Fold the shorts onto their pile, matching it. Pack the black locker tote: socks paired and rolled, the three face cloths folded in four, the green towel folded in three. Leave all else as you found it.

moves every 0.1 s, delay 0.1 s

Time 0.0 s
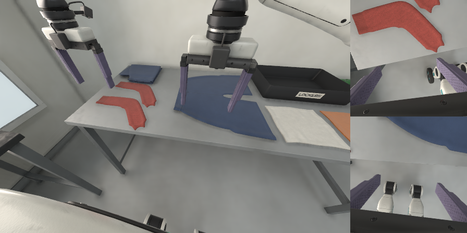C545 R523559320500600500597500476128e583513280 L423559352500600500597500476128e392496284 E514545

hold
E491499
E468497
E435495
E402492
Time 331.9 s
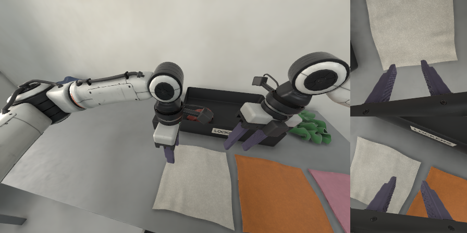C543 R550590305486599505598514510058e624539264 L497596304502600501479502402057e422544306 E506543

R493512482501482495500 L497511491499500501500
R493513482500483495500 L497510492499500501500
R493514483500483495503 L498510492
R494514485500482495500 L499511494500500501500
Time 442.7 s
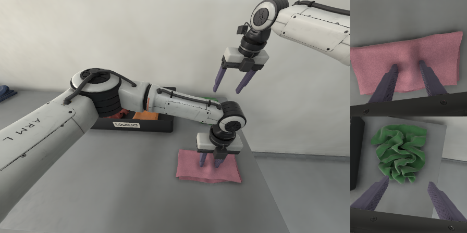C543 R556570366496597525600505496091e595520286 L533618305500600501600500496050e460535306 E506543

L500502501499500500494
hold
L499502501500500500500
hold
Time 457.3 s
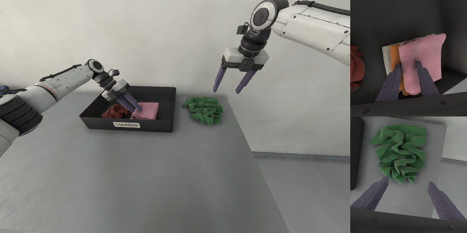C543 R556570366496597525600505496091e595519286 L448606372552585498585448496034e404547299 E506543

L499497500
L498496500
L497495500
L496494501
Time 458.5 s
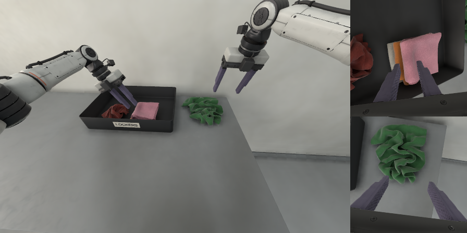C543 R556570366496597525600505496091e595519286 L443594372544590498590456496038e403538299 E506543

L500477496501500507500
L499474495501500508511
L500474495502500508500
L500477495502500507500
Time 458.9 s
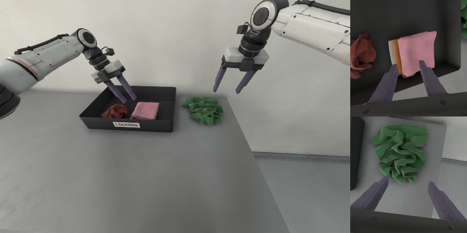C543 R556570366496597525600505496091e595519286 L443583370533594501594467495049e402532298 E506543

L499482496501500505500
L500488498501499504500
L501495499
hold
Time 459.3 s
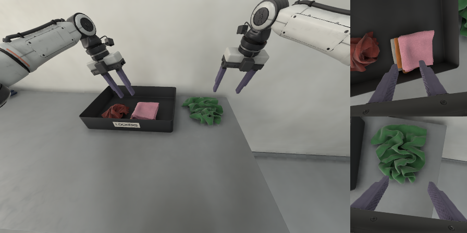C543 R556570366496597525600505496091e595519286 L443577369527596502596473495049e401528298 E506543

L499500500
hold
R500500500500500500497 L501500500500501500500
R500502499500500500497 L503499499501504500500
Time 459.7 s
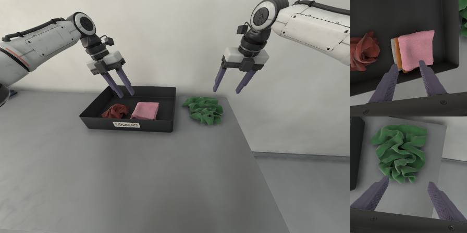C543 R556570366496597525600505496091e595519286 L443577369527596502596473495049e402528298 E506543

R500505499501500500500 L506499497502507500503
R501508497501500500497 L511498494504510501500e496497497
R501511496501500500492 L516497492505513501500e497496498
R502515495501500499500 L520496490506515501500
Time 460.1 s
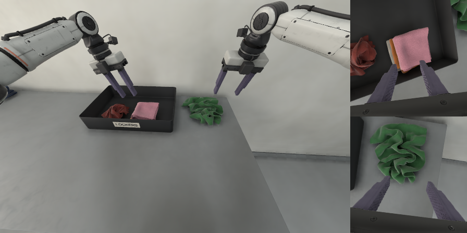C543 R556573365496596526600505496080e598521285 L447576366526596503594475479052e401527297 E506543

R503518494501501499494 L523496490506515500500
R502519493502501499500 L526496489506515501500
R502520493502500499493 L528496488506515501500
R502522493502500499500 L529496488505515501503
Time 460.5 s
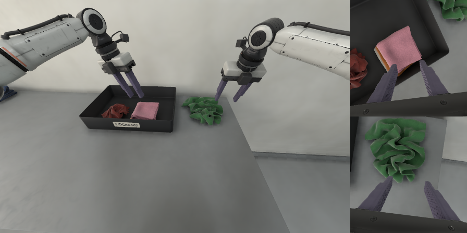C543 R557580363498596529600503495067e602524283 L457575362526596506588479458052e400527297 E506543

R503522493502500499494e510505494 L528497489505515501500
R503522493502500499500 L527498490505515502500
R503521493502500499494 L525499491505515502504e509495504
R502520493501500499500 L525500492504515502500
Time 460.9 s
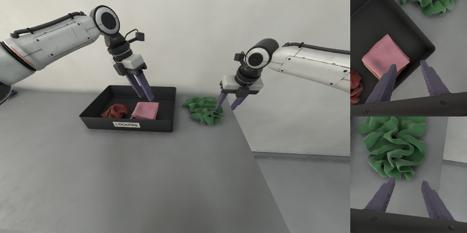C543 R558590360500595532600502495055e606527281 L469573358525597508576486437056e403527298 E506543

R502517494501500499497 L526500493504515502500
R502515494502500499500 L527502493504514503500
R502513495 L529503493503514503500
R501509497 L530503493503515503500
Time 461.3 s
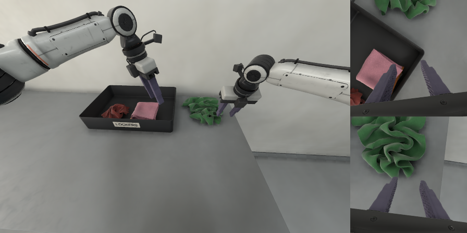C543 R560598357502594534600500495052e609531279 L483574354522597508558494419056e412526302 E506543

R500506498 L530503494504515504503
R501503499 L531503494504515504500
R501501500 L531504494503515504500e527495506
L529505495503515504500
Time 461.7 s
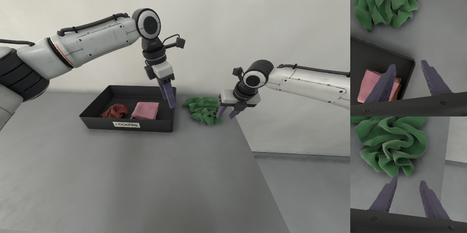C543 R560600356501594534600500495052e610531278 L495575352519598509541500409059e420525305 E506543

L528504495503515504500
L526504495503515504500
L523504495503515503500
L519503496503515503500
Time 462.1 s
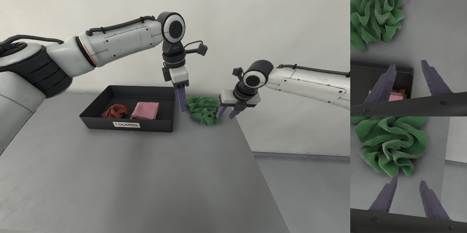C543 R560600356501594534600500495052e610531278 L508578349514599509515507401059e434524307 E506543

L516502498502515503500
L511501499502512502500
L507501499502508501500
L503501499501504501500
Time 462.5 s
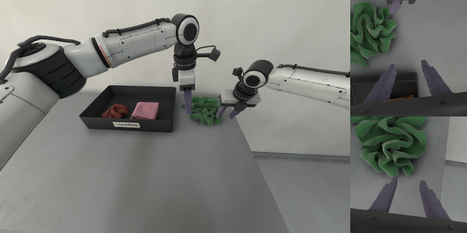C543 R560600356501594534600500495052e610531278 L513578349512599509496510401059e440524307 E506543

hold
L500500500
hold
R500500500500500500497
R500501501499500500500 L499499499500500499500
R500502503498501500495 L497499498500500498500
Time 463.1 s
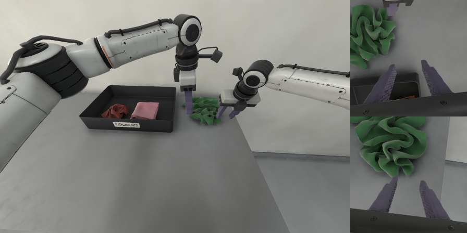C543 R560600356501594534600500495052e609531279 L514578348512599509495510401059e440524307 E506543

R500503505496501500500 L495500497499500497500
R500505507494500500497 L494500495499500497500
R500507508493500500500 L491499494499500496500e480500499
R500507508492500500497 L489499492499501495500
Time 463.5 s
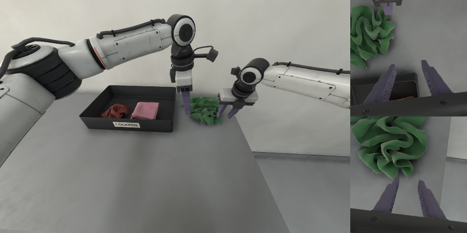C543 R560602359502596527600500494044e604532283 L511578347516598509496510401059e433525307 E506543

R500508509492500500500 L487499492499501494500
R500509508492500500500 L487499490498500493500
R500509507493500500500 L486499490498500493500
R500509506494500500497 L485498489499501493500
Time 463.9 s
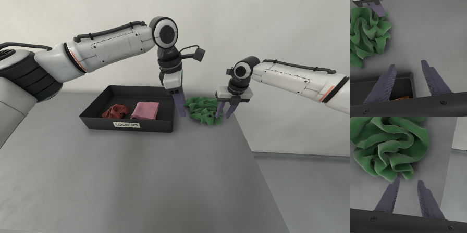C543 R560605362501599516600499494041e598534287 L506578343524597507496509400059e424527306 E506543

R500511505495500501500 L484498489498501493500
R500512505496500500500 L484498489498500493500
R500514503497500500500 L485499489498500493500
R500515503497500500500 L485499489498501492500
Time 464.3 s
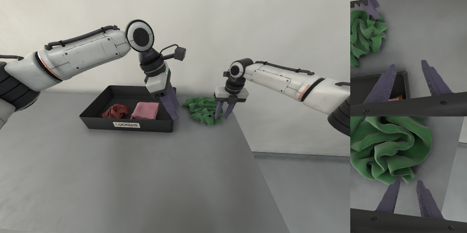C543 R560611365501600506600500495038e588538292 L499577338536593506496507400059e407532301 E506543

R501514503498500500500 L485499489498501493500
R500512501499500500500 L486499490499500494500
R500509501 L488498491499500494500
R500507501 L489498492498501494500
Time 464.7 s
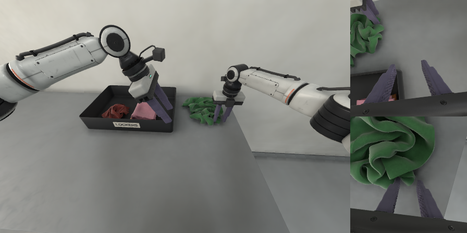C543 R560616365500600503600500494038e585541293 L492576333546589504497506400059e396536295 E506543

R500506500 L490500494499501495500
R500505500 L492500494499500496500
R500504500e500502500 L495499496499500498500e492499494
R500503500e499497501 L497500498
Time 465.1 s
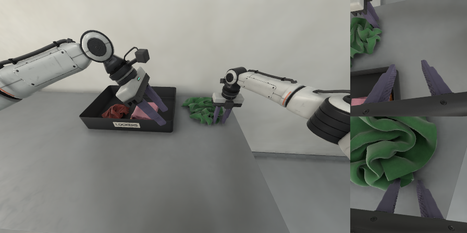C543 R560619365500600503600500494038e585543293 L488576330552585502497505400059e391538291 E506543

Re499497501
L499500500500500499500
hold
L500500500
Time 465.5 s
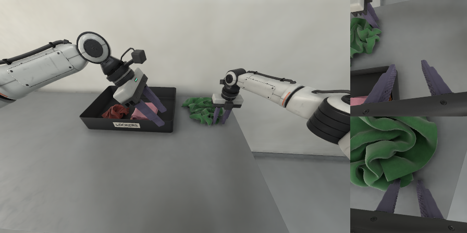C543 R560619365500600504600500494038e585542293 L488576330553585502496505400059e390538290 E506543

R500501500500500500492
hold
hold
R500500500
hold
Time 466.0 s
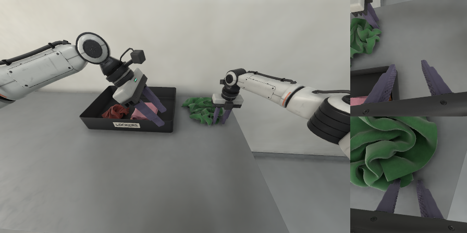C543 R560619365500600504600500494030e585542293 L488576330553585502496505400059e390538291 E506543

hold
R500501500499500500493
hold
hold
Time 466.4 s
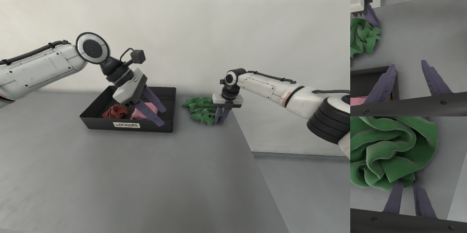C543 R560619365500600503600500495023e584542293 L488576330553585502496505400059e390538291 E506543

hold
R500500501500500499490
R499500501500500499490
R499501501500500500503
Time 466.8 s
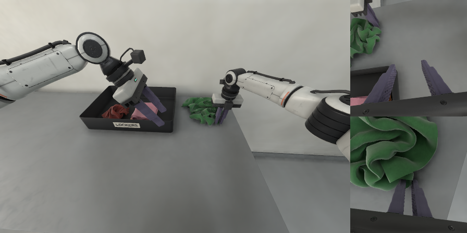C543 R560619366501600503600499495013e584542293 L488576330553585502496505400059e390538291 E506543

hold
R500500500501500500494
R499500500501500500492
R499501500500500500492
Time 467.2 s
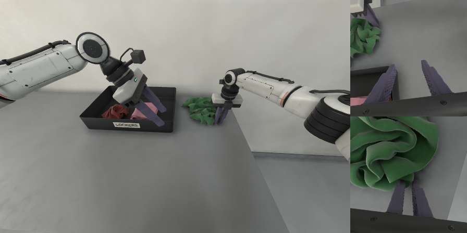C543 R559619366501600504600500494016e584542293 L488576330553585502496505400059e390538290 E506543

R499501500499500500492
hold
R500500500500500500495
hold
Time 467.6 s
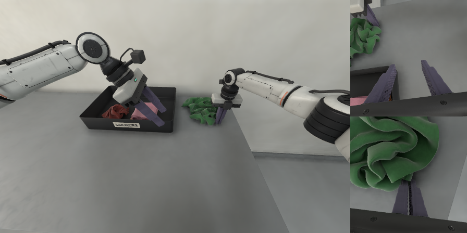C543 R559619366501600503600500494004e584542293 L488576330553585502496505400059e390538290 E506543

hold
hold
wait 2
R500498500
R500495499501500501500
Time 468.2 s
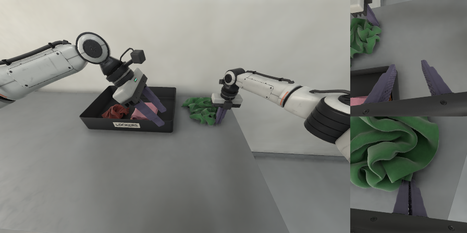C543 R559619366501600503600500494003e584542293 L488576330553585502496505400059e390538290 E506543

R500489497502500502500
R500485496502500502500
R500482495502500503500
R499480494502500503500
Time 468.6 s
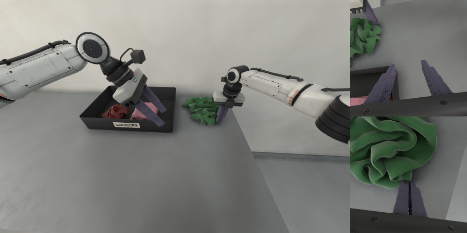C543 R559614364498600506600502495003e591539291 L488576330553585502496505400059e390538290 E506543

R500479494502500504500
R500479494501500504500
R500479493500500504500
R499479492500500504500
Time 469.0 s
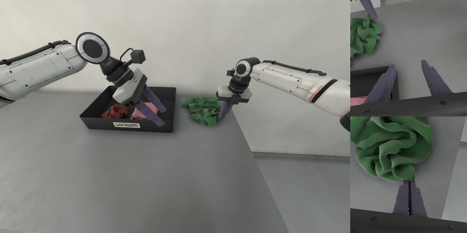C543 R559605362493599509600508495003e597536287 L488576330553585502496505400059e390538290 E506543

R499477492500499504500e510488493
R499475491500499505500
R498474490499500505500
R498473489499500505500
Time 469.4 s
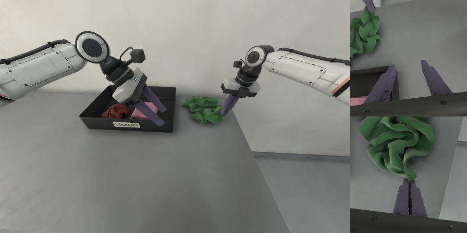C543 R559594358486599509599514495003e602531284 L488576330553585502496505400059e390537290 E506543

R498472488499500506500
R498471488499500506500
R498471488500499506500
R498471487500499506500
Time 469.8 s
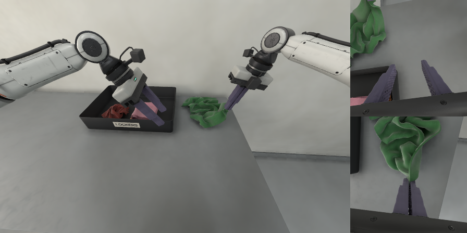C543 R558581353478597509597523495003e607527280 L488576330553585502496505400059e390537291 E506543

R498471488499500506500
R498471488499500506500e506490493
R497473488499500506500e507490491
R498473488499499506500
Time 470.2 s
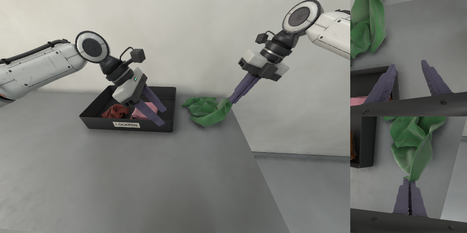C543 R557569348470595508595530496003e609525277 L488576330553585502496505400059e390537290 E506543

R498474489500499506500
R498475490500500505500
R498476491499500505500
R498476491499499505500
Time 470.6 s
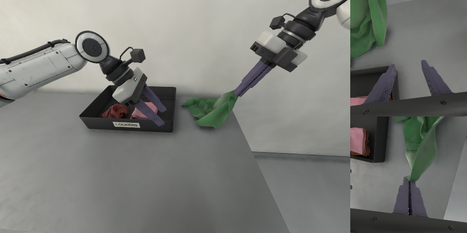C543 R556557342462592508592538496003e612521274 L488576330553585502496505400059e390537291 E506543

R498476490499499505500
R497475490499500506500
R497474490499500506500
R498473490499500506500e502491494
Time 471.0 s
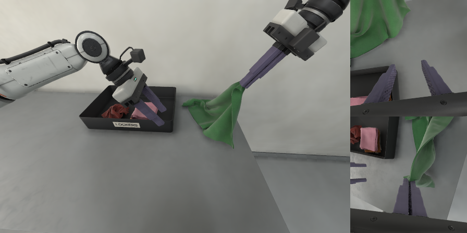C543 R555547339455589506589545496003e613520273 L488576330553585502496505400059e390537291 E506543

R498474490499500506500
R498475490499499505500
R497477491499499505500
R497478492500500505500
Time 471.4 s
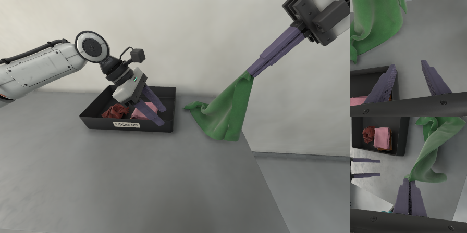C543 R554534334447585505585553496003e613515271 L488576330553585502496505400059e390537291 E506543

R498480492500500505500
R499482493499500504500
R498485494499499504500
R498488495
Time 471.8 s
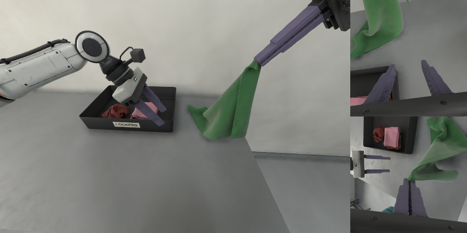C543 R553526331442582504582558495003e613514270 L488576330553585502496505400059e390537291 E506543

R499491497500500502500
R499494498
hold
R500499500
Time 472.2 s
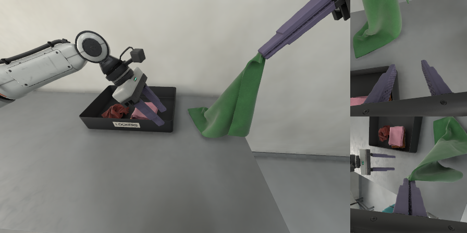C543 R553522329440580504580560496003e613513270 L488576330553585502496505400059e390537291 E506543

hold
hold
hold
hold
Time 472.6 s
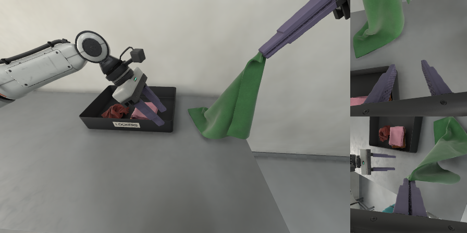C543 R553522329440580504580560496003e613513270 L488576330553585502496505400059e390537291 E506543

hold
hold
hold
hold
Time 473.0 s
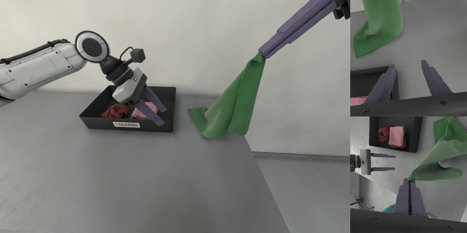C543 R553522329440580504580560496003e613513270 L488576330553585502496505400059e390537291 E506543

hold
hold
hold
hold
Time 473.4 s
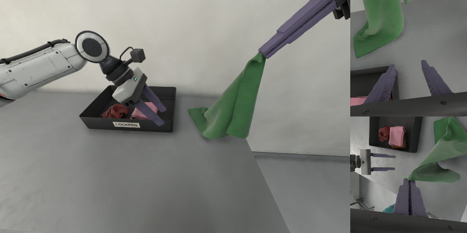C543 R553522329440580504580560496003e613513270 L488576330553585502496505400059e390537291 E506543

hold
hold
hold
hold
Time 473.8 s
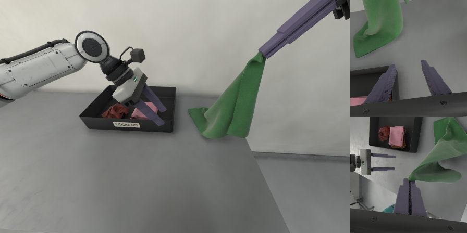C543 R553522329440580504580560496003e613513270 L488576330553585502496505400059e390537291 E506543

hold
hold
L502500499
L505500499500500498500
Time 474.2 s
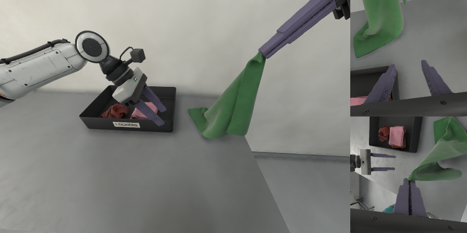C543 R553522329440580504580560496003e613513270 L488576330553585502496505400059e390537291 E506543

L510500498499500496500
L513501498499501495497
L518501497499501494500
L521501496499500492500
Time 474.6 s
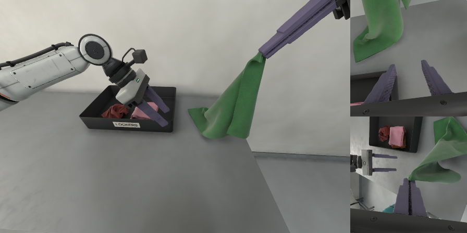C543 R553522329440580504580560496003e613513270 L493576329558581501496504400059e391540292 E506543

L524501496499500491500
L526501495499500490496
L527501495499501489500
L528501495499501489500
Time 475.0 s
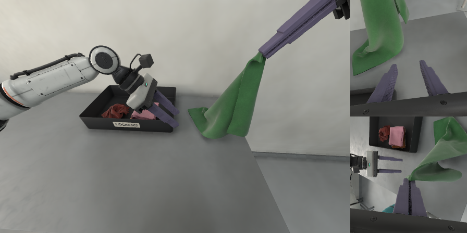C543 R553522329440580504580560496003e613513270 L502576327567574500496503400052e393544293 E506543

L529501495498500489500e506511503
L528501495498500489495
L527501495499501490500
L526501495499500490500
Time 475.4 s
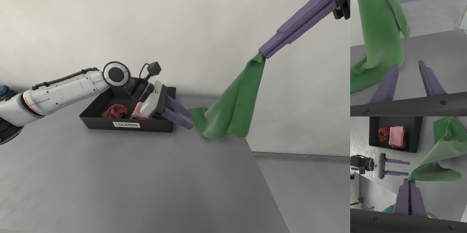C543 R553522329440580504580560496003e613513270 L515577325579562497496501400047e396549294 E506543

L525501496499500490500
L522501496499500491497
L518500497499500493500
L515500498499500494500
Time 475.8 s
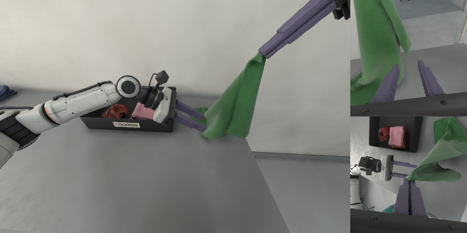C543 R553522329440580504580560496003e613513270 L527578323587549496495500400044e401557296 E506543

L511500498500500496500
L506501499500500498500
L503500500500500499500
hold
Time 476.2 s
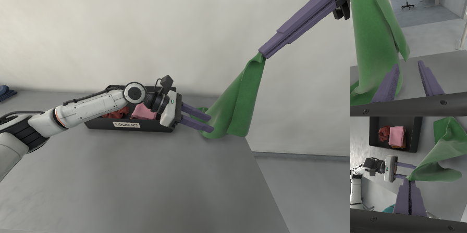C543 R553522329440580504580560496003e613513270 L531578323589544495495500400044e403560296 E506543

hold
hold
hold
hold
L502501500500500499500
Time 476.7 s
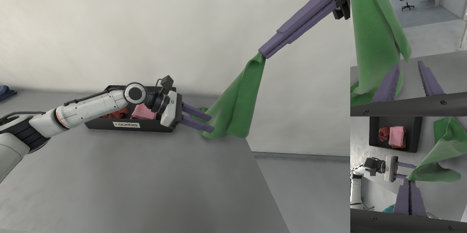C543 R553522329440580504580560496003e613513270 L531578323590544495495500400044e403560296 E506543

L506502500
L511504500500500499500
L514505500500500498500
L516506500500500498500e511504504
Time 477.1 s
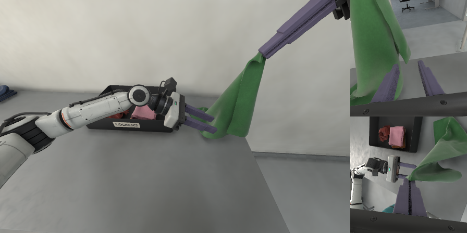C543 R553522329440580504580560496003e613513270 L536579323591542495495500400044e406562297 E506543

L518507500500500498500e513503505
L518506501500500498500
L516506501
L514505500500500499500
